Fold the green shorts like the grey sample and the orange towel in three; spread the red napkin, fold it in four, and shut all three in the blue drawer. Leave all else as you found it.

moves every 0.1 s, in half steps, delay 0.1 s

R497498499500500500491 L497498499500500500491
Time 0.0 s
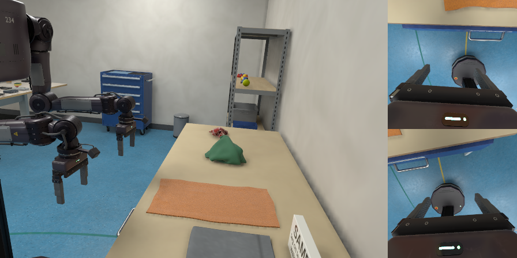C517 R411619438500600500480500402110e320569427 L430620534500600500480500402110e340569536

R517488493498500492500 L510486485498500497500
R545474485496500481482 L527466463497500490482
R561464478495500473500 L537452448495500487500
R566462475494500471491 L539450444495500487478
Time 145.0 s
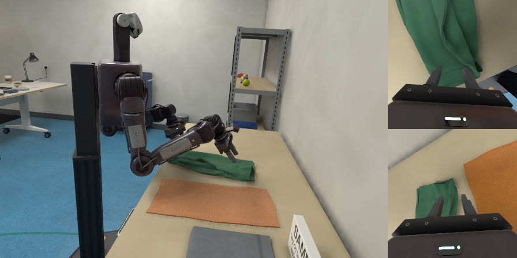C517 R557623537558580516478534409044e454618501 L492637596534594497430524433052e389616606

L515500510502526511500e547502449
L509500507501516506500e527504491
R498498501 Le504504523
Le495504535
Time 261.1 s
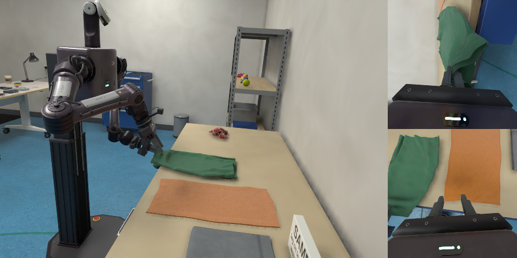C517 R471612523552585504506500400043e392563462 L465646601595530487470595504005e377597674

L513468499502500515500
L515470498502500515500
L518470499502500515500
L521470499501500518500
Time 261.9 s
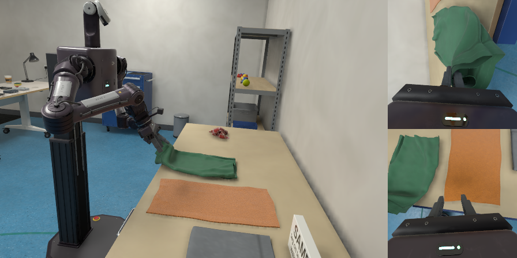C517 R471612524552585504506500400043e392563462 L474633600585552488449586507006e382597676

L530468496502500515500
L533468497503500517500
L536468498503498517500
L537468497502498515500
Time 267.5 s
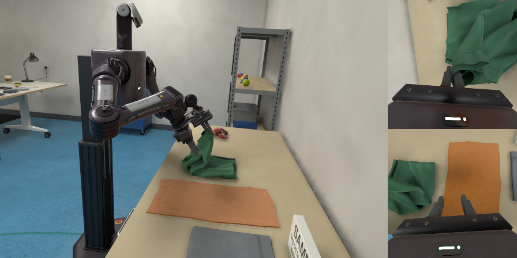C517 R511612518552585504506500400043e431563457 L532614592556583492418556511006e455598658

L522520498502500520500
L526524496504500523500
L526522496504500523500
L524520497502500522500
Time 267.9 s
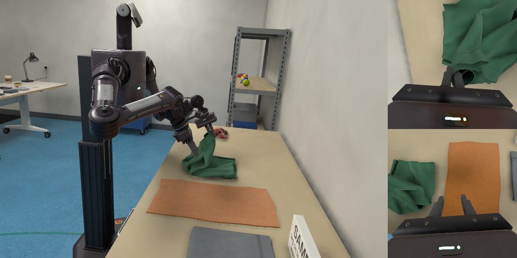C517 R511612518552585504506500400043e431563457 L536618591546589494412546512006e456600649

L522520498502500522500
L521522499503500521500
L521522499503500521500
L521522499504500523500
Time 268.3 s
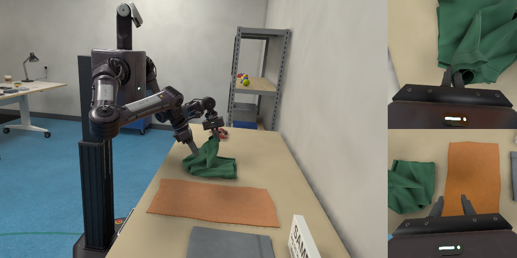C517 R511612518552585504506500400043e431563457 L542623590529596496405530513006e461599639

L521522499503500521500
L521522499502500520500
L521522499502500520500
L521522499502500520500
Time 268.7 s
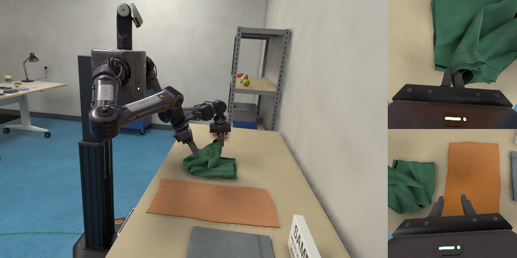C517 R511612518552585504506500400043e431563457 L547629590512599499402512514005e467596630

L518522499501500518500
L518522499501500518500
L519522501503500517500
L519522501503500517500
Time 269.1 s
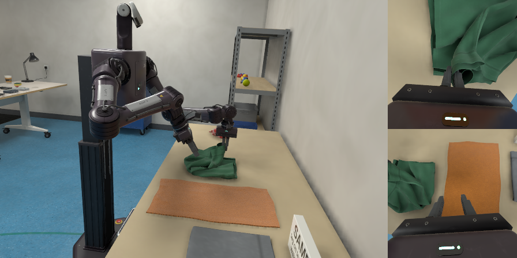C517 R511612518552585504506500400043e431563457 L551634589497600500401497514005e474591622

L518522499502500520500
L516522500502500520500
L514522501503500517500
L513520502504500514500
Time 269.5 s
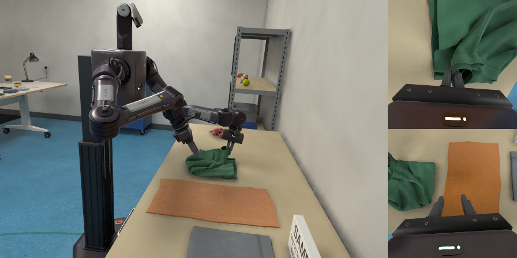C517 R511612518552585504506500400043e431563457 L556640588482598502403482514005e482581614

L513518506503500512500
L508514502502500511500
L498506497499500505500
hold
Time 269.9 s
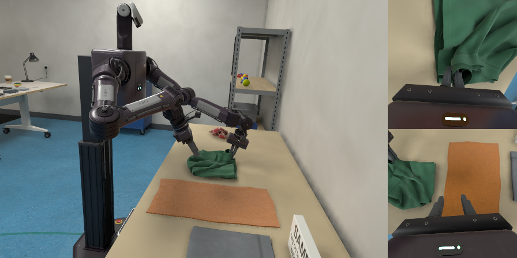C517 R511612518552585504506500400043e431563457 L560645588471596505405471513005e493562610

hold
hold
hold
hold
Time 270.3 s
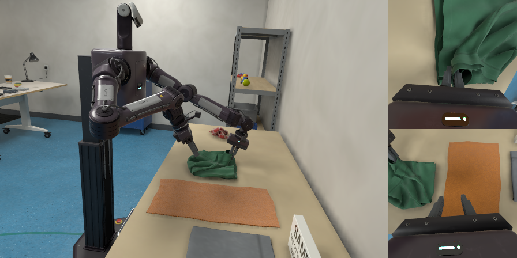C517 R511612518552585504506500400043e431563457 L560645587471596504405471513005e494561610

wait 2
L495504503499500498500
L498510504500500496500
L500510504499500494500e492520507
L499506505499500494506e486532504
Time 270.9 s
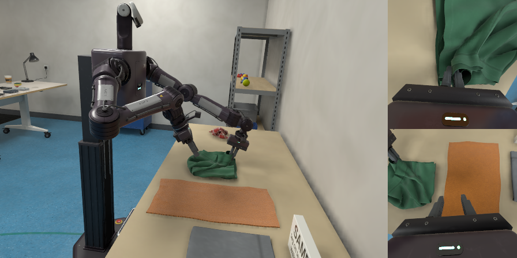C517 R511612518552585504506500400043e431563457 L560646587472596504405472513005e494561610

L494502506e491518501
hold
hold
L493496504500500500511
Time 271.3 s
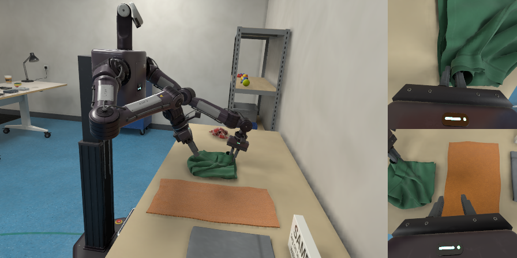C517 R511612518552585504506500400043e431563457 L561648588475597503404475513012e492566611

hold
L495496503501500497500
L502496503499500491500
L510494501496500486500
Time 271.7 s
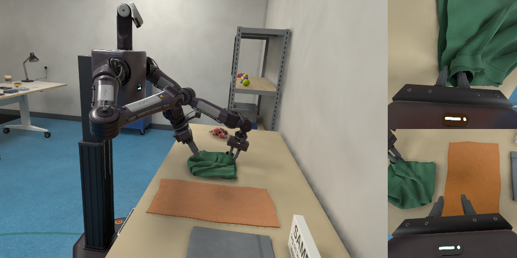C517 R511612518552585504506500400043e431563457 L561648588476597504404475513022e492566611

L519490501497500483500
L525486499499500482500
L523482500497500483500
L518480503497500483505
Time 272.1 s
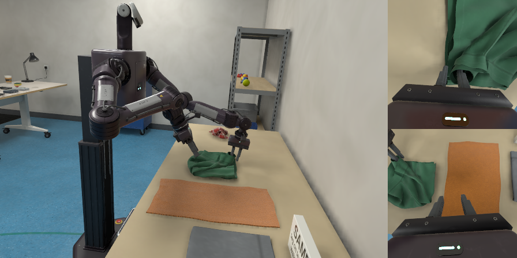C517 R511612518552585504506500400043e431563457 L566646587487599502402487514023e488572611

L511472507498500480500
L507462512497500479508
L504452519497500479500
L504446523497500479511
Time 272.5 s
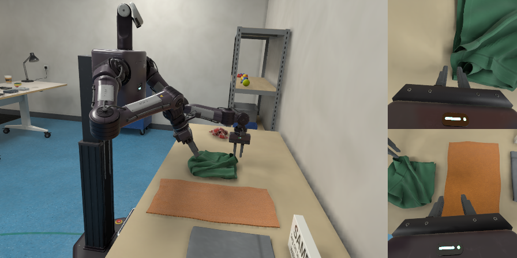C517 R511612518552585504506501400043e431563457 L569640588502600500401502514023e482581614

L506452526497500479500
L507460528496498481500
L501468530494492490500
L495476531491486496503
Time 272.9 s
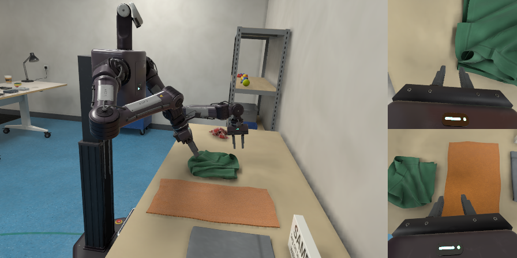C517 R511612518552585504506500400043e431563457 L571630593518598497403518513034e476588619

L488482535488484500500
L481482539488484503500
L474484543488484503500
L471484545488484500503
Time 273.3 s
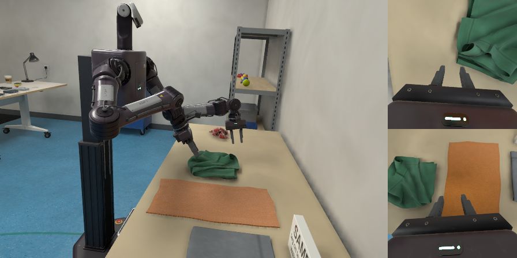C517 R511612518552585504506501400043e431563457 L569625600519598491402519500037e473592622

L465486551488484500500
L460488554488484503500e478514518
L455490557488484503500
L452490561489484502503
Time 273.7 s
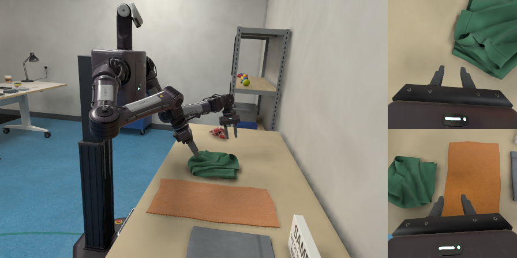C517 R511612518552585504506501400043e431563457 L562622611520597484403518486040e467596626

L447492564489484502500
L445492567488484503500
L441494569488486503500
L444496566489486502500
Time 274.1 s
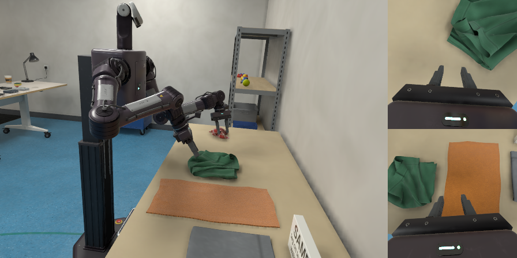C517 R511612518552585504506500400043e431563457 L550620625522595478405515473043e458601631

L464498542494490501500
L488500514
hold
hold
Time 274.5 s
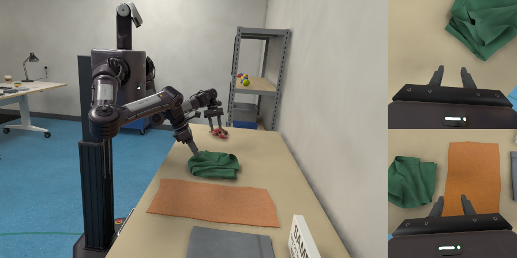C517 R511612518552585504506500400043e431563457 L542620634523594475407513465043e452603632

hold
hold
hold
hold
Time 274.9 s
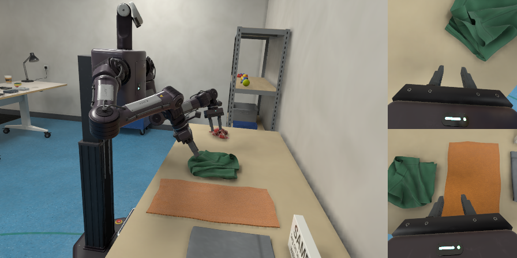C517 R511612518552585504506500400043e431563457 L543620634522594475407513465043e452603632

L498498501
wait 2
R504502535500496500500e535510516
R513508569499490503500e572516532
R518510582499488505500e587512537
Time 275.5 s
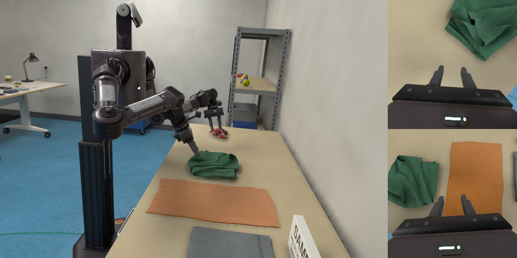C517 R512612523552585505509501400043e434564458 L542620634523594475407513465043e452603632

R519510579498490504500e585500538
R515508577499490503500e576492539
R512508576499488503500e573488541
R512510576500488504500e570484545
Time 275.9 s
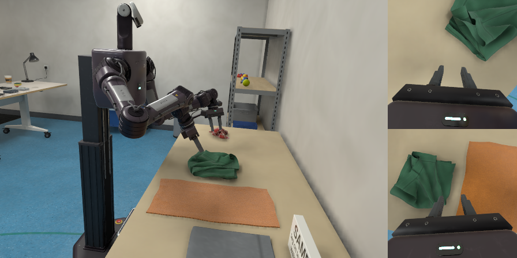C517 R516615541548587508517500401043e452564467 L543620634522594475407513465043e452603632

R515510577500490504500e568478548
R518508578499490503500e567472551
R515508577499488503500e561470552
R514510575500488504500e556464553
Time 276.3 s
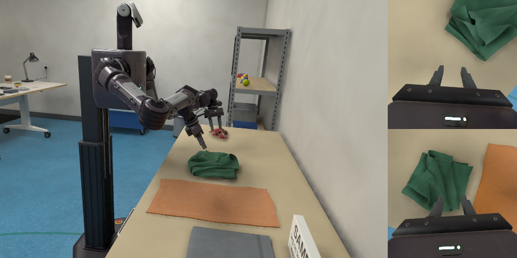C517 R520618558545589512525500403043e468560477 L543620634522594475407513465043e452603632

R514508575499490503500e552466557
R514508575499490503500e543484561
R514508571499490503500e533496560
R506504543501492502500e515504538
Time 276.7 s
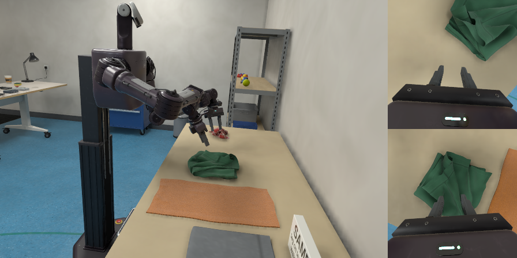C517 R524620575541590514533500406043e479553491 L543620634522594475407513465043e452603632

R500500512e502504511
R496498498500500500500
hold
hold
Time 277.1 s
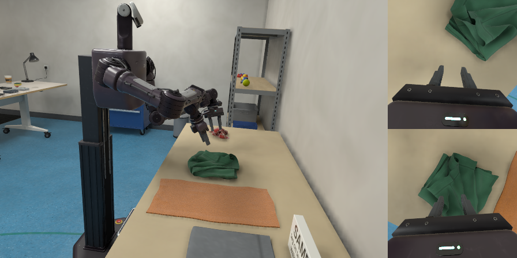C517 R525620578541590515535500406043e481554495 L543620634522594475407513465043e452603632

hold
hold
hold
R496498498
hold
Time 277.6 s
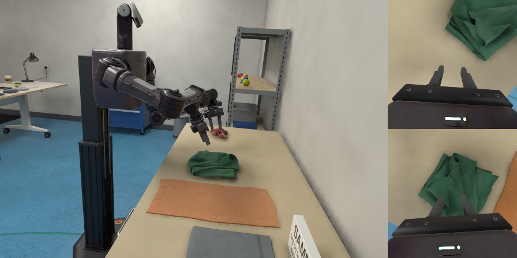C517 R525620578541590515535500406043e481554495 L543620634522594475407513465043e452603632

hold
hold
R515516510499488503503
R534534522498478504500
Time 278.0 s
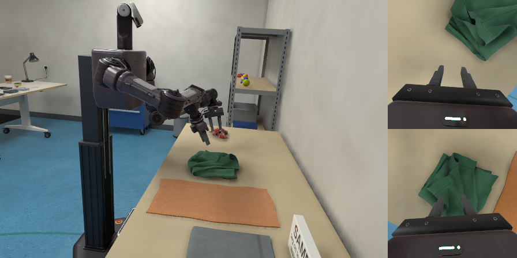C517 R525621579540590516537500407043e481554495 L543620634522594475407513465043e452603632

R539540526498474504500
R533538525497474506500
R527534522497474506500
R523532519498474504500
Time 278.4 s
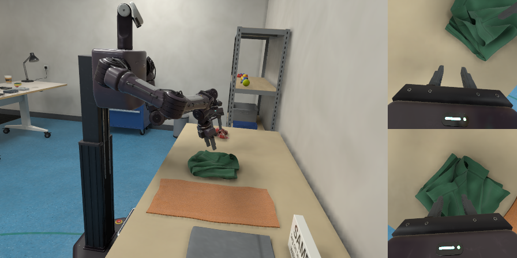C517 R533630584532592520554500416046e483555501 L543620634522594475407513465043e452603632

R517532513498476504500
R510530508498478504500
R506530506499486503500
R504530502
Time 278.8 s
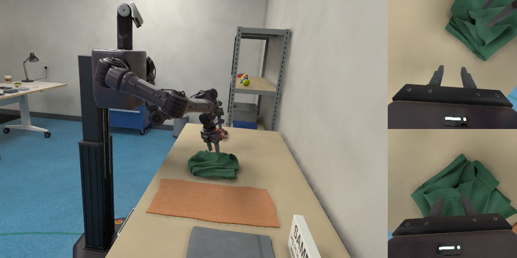C517 R537637587525594523568500427046e484556507 L543620634522594475407513465043e452603632

R502528503
R501526502
R501524502e501504513
R500524500
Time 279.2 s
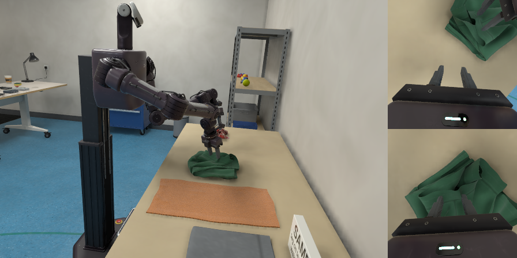C517 R538644588525594524568500427046e484559509 L543620634522594475407513465043e452603632

R501522502
R497520499500498500500
R497510499
hold
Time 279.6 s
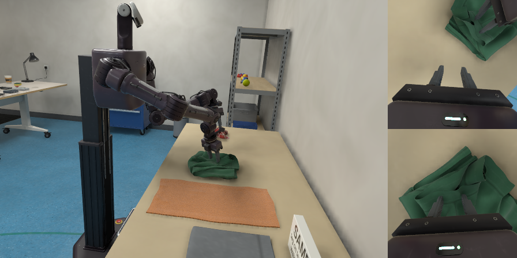C517 R539649589524594524569500428046e483560511 L543620634522594475407513465043e452603632

hold
hold
hold
R499500498
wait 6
R500504500
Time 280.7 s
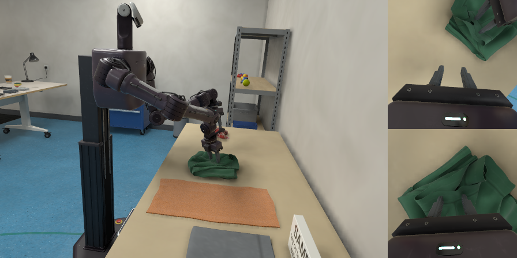C517 R539649589525594524569500428046e483560512 L543620634522594475407513465043e452603632

R500506500
R498504501
hold
hold
